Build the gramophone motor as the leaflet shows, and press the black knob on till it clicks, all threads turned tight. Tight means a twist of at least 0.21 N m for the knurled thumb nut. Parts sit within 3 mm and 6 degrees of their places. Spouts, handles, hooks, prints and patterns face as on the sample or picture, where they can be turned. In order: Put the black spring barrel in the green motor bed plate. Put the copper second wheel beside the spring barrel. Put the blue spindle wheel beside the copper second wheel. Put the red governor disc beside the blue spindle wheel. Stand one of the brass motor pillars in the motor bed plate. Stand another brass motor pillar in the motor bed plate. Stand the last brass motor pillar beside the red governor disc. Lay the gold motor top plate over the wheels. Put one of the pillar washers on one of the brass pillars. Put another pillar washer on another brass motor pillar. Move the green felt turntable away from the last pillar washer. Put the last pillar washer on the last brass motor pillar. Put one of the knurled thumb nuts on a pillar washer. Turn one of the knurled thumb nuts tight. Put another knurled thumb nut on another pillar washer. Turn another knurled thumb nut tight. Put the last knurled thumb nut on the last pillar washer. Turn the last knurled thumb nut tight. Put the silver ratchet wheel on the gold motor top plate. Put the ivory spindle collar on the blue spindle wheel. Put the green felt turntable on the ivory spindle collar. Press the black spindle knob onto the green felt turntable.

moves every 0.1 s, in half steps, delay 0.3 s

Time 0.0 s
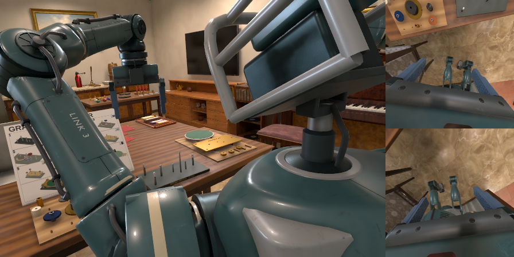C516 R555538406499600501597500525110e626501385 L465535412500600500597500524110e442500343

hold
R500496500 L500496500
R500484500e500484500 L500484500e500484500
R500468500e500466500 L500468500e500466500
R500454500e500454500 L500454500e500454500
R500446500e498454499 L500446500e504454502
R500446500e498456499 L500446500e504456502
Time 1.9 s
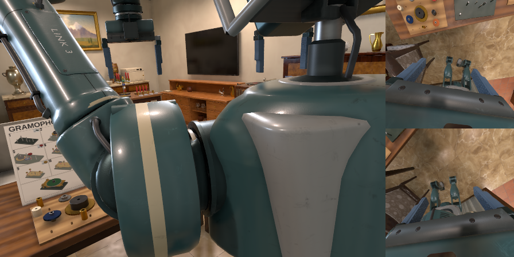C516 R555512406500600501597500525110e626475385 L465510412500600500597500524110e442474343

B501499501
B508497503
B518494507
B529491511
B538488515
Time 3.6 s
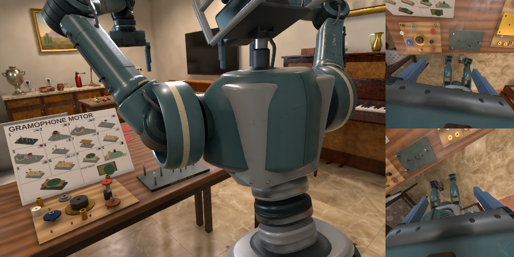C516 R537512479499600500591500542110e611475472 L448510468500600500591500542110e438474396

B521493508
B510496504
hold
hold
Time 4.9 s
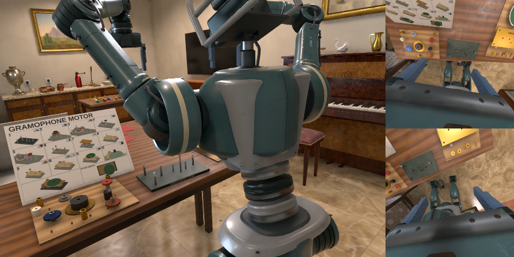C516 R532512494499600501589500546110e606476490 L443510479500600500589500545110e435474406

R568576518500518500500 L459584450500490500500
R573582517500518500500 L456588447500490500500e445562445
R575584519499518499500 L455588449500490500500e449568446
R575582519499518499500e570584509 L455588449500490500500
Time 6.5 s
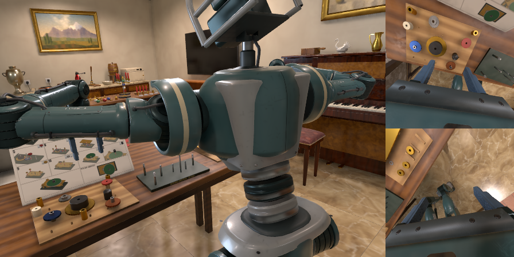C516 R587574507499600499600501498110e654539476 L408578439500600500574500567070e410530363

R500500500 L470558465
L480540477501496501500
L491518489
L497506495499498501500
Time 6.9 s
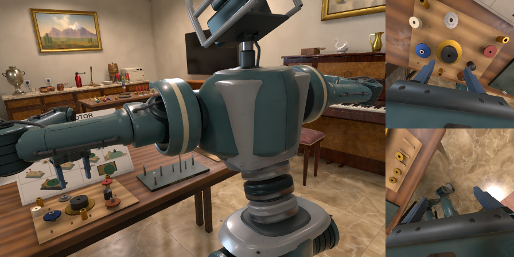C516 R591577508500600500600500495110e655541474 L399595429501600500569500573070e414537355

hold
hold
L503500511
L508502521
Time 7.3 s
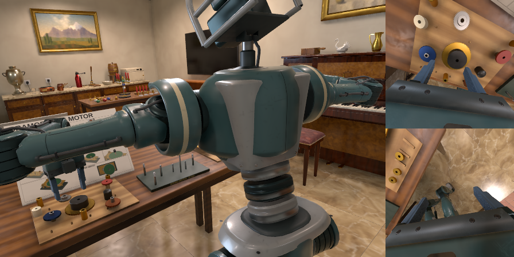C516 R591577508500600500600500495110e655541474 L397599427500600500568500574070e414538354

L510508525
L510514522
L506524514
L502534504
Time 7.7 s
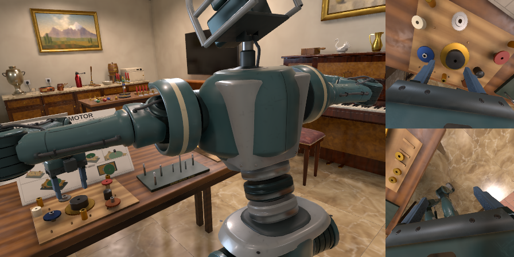C516 R591577508500600500600500495110e655541474 L398599429500600500568501574070e413536357

L500538500
L500538500
L500534500
L500530497
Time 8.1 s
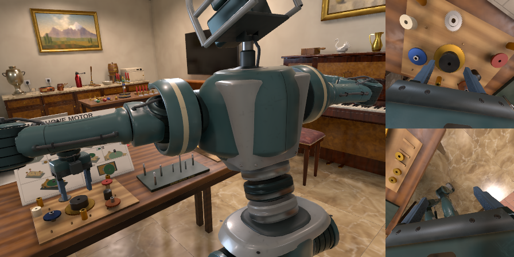C516 R590577508500600500600500495110e655541474 L399605432500600499568501574070e411534360

L501518499
L500506500
hold
L500498500500500500494
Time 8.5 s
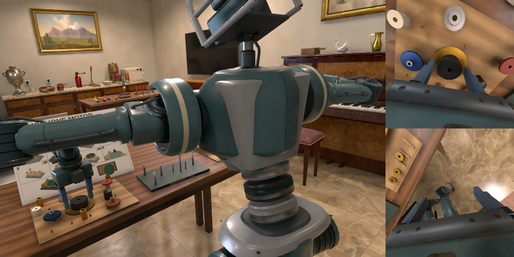C516 R590577508500600500600500495110e655541474 L399612431500600499568501574070e411534361

hold
L500500500500500500494
L500500500500500500494
L500500500500500500494
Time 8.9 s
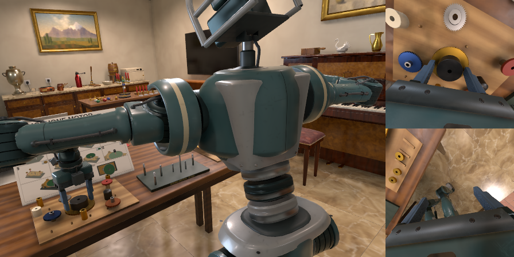C516 R590577508500600500600500495110e655541474 L399612432500600500568501574064e411534361

L500500500500500500494
L500500500500500500494
hold
hold
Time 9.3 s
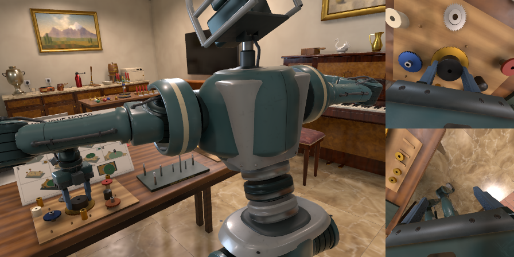C516 R590577508500600500600500495110e655541474 L399612432500600500568501574054e411534361

hold
L499486501
L500470503
L512448511500502500500
L528434520501504499500
L550444537501510499500
L568462553500516500500
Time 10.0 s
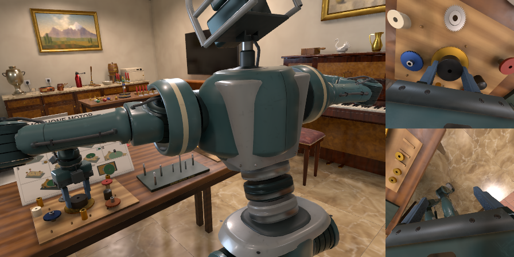C516 R590577508500600500600500495110e655541474 L399608432500600499568501574054e411534360

L583476561500518500500e478480561
L584480562500516500500
L584484559500516500500
L583482561501516499500
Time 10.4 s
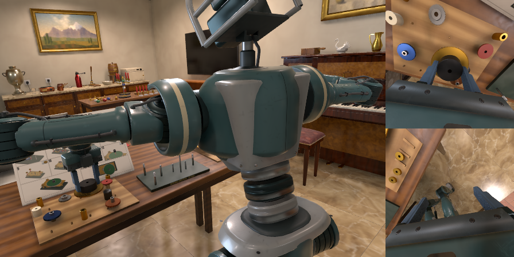C516 R590577508500600500600500495110e655541474 L411599440500600500574500568054e408531368

L583482561501516499500
L581480562501516499500e498470589
L583482561500516500500e505468599
L583482561500516500500e511474599
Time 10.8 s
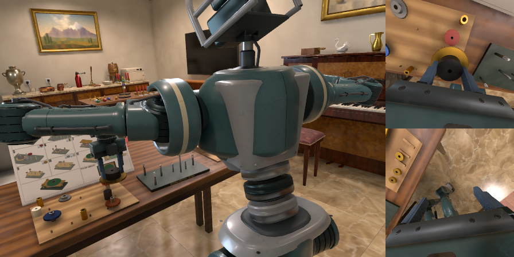C516 R590577508500600500600500495110e655541474 L429595453500600500581500559054e406526385

L584482562500518500500e518478600
L583482561501518499500e523480594
L577488558501516499500e530486592
L566498549501514499500e530492578
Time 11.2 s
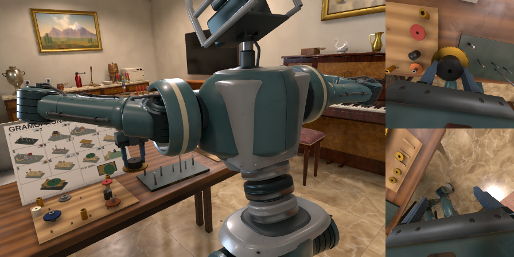C516 R590577508500600500600500495110e655541474 L446592466500600499587500548054e408521406

L543512530
L519520515
L503516503
hold
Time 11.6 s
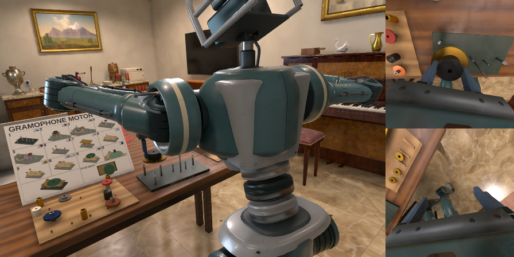C516 R590577508500600500600500495110e655540474 L461591477500600500592500538054e413519422

hold
hold
L503504497
L503512494
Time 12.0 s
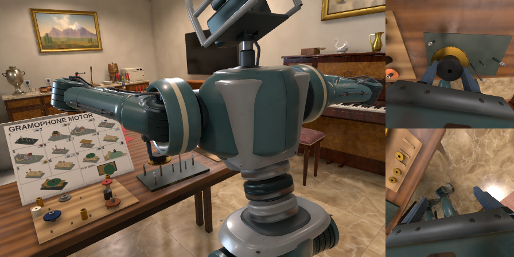C516 R590577508500600500600500495110e655540474 L462594478501600500592499538054e414520423

L503514494
L501510496
L501508499
L500510500
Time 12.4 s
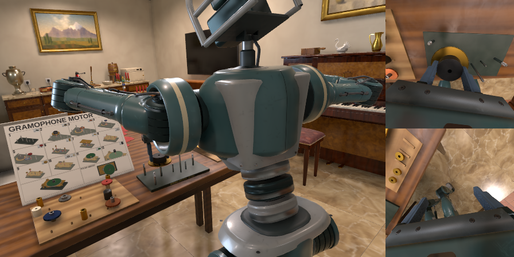C516 R590577508500600500600500495110e655540474 L463596477501600500592499538054e413521423

L500510500
L500512500
L500522500
L500534500
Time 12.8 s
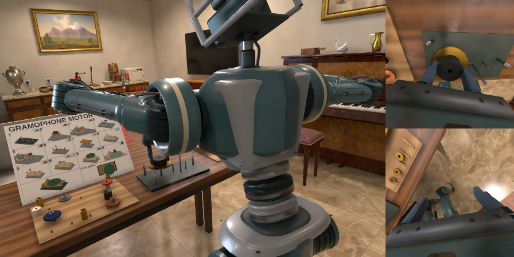C516 R590577508500600500600500495110e655540474 L463599477501600500592499538054e413523424

L501540499
L501538499
L500530500
L499518499
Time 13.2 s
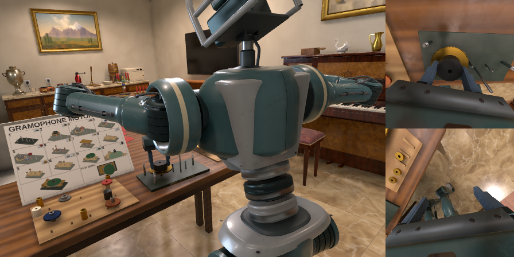C516 R590577508500600500600500495110e655540474 L463606477501600500592499538054e414526425

L500506500
hold
hold
L500498500
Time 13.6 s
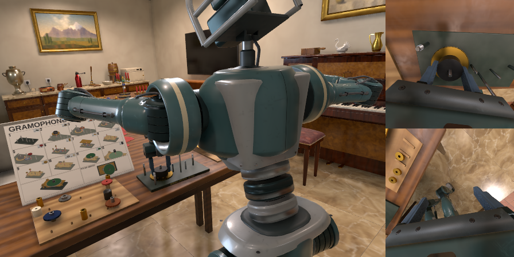C516 R590577508500600500600500495110e655540474 L463610477501600500592499539054e414529426

L500500500500502500511
hold
hold
hold
L499498499
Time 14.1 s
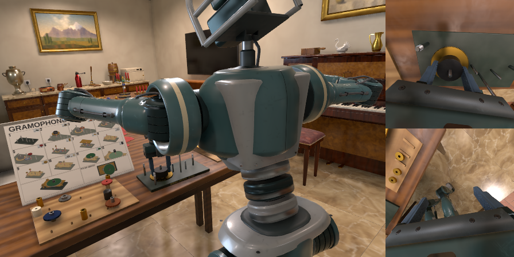C516 R591577508500600500600500495110e655540474 L463610477501600500593499538064e414529426

L500486500e500484497
L499468499
L497444495
L489428485500498500494
L470436462500494500500
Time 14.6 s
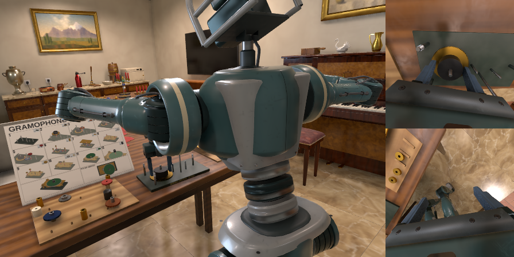C516 R590577508500600500600500495110e655541474 L463609477501600500593499538065e414526425

L451458437499488501500
L439484421499486501494e469496397
L435502414500486500500e476506387
L432510414500486500494e482522379
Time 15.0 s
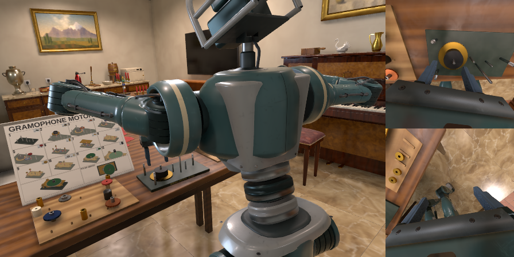C516 R591577508500600500600500495110e655541474 L458596471500600500591500540059e410522413

L432512414499484501500e490530373
L433510413499484501494e503532371
L435510414499486501500
L438514420500486500494
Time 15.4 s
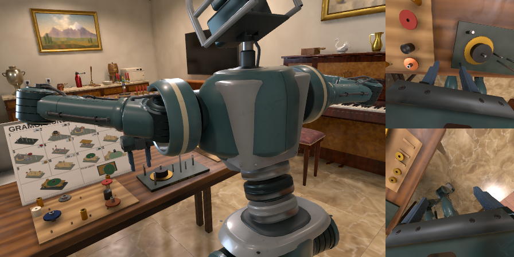C516 R590577508500600500600500495110e655541474 L444596454500600501587500550047e406525387

L445522429500488500500
L462528452497492500494
L483530480
L496520496
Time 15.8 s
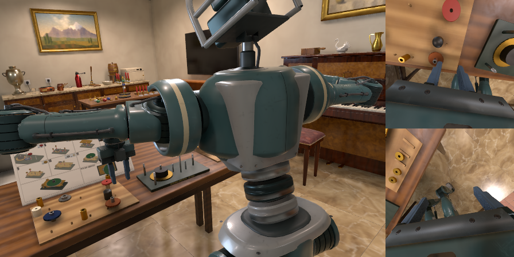C516 R591577508500600500600500495110e655541474 L431599436500600501581499559035e410534362

L499508499
hold
L500500500
L500502500500500500497
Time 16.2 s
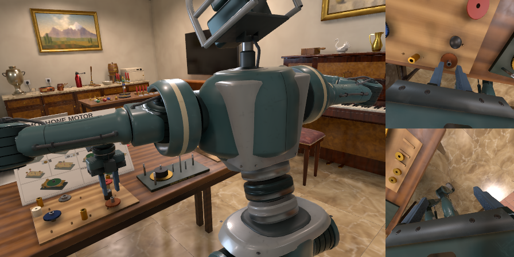C516 R590577508500600500600500495110e655541474 L427603432500600500580500561029e411535360

L501508499
L500516497
L500524497
L500528497
L501526499
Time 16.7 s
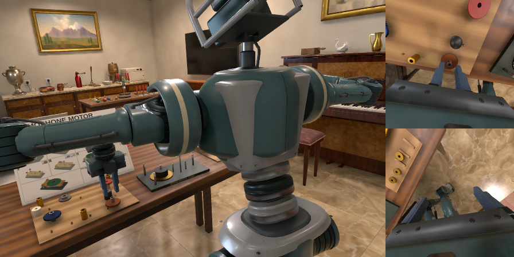C516 R591577508500600500600500495110e655541474 L427605432500600500580500561026e411535360

L500520500
L500510500
L500504500
hold
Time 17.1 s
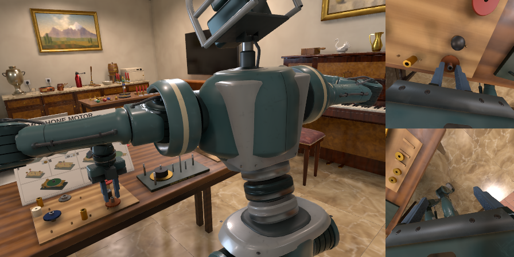C516 R590577508500600500600500495110e655541474 L427610431500600500580500561026e411535361

L500500500500500500496
hold
hold
L500500500501500501496
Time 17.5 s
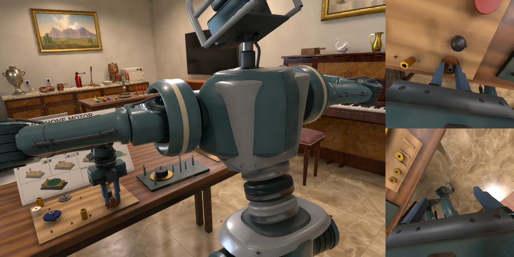C516 R590577508500600500600500495110e655541474 L427611431500600500580500561026e411535361

hold
L500500500500500500496
hold
L500500500500500500496
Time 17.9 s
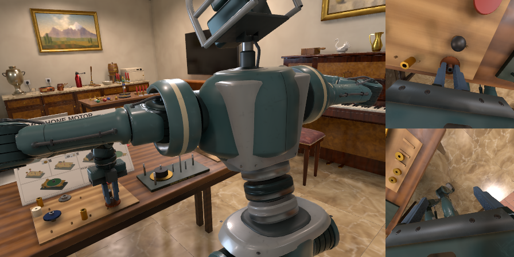C516 R591577508500600500600500495110e655541474 L427611431499600500580500561018e411535361

hold
L500500500500500500497
hold
L500500500500500500497
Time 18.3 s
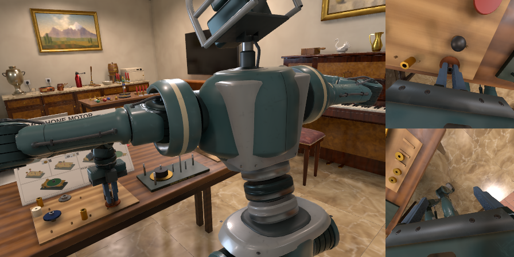C516 R590577508500600500600500495110e655541474 L427611431500600500580500561013e411535361

L500500500500500500497
L500500500500500500497
L500500500500500500497
L500498500500500500497
L500484500500500500497
L501466501500500500497
L508442510500500500497
L517428520500500500497
L533432541500502500497
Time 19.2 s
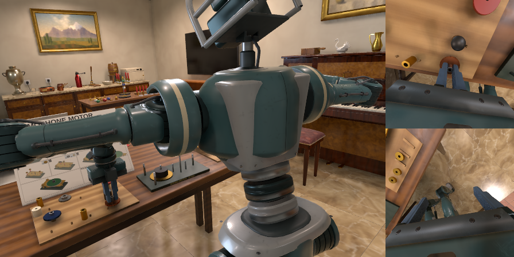C516 R590577508500600500600500495110e655541474 L427608431500600500579500561012e411535360

L551448560500504500497
L565470574500504500497
L570488581499504499497
L572496584499504499497
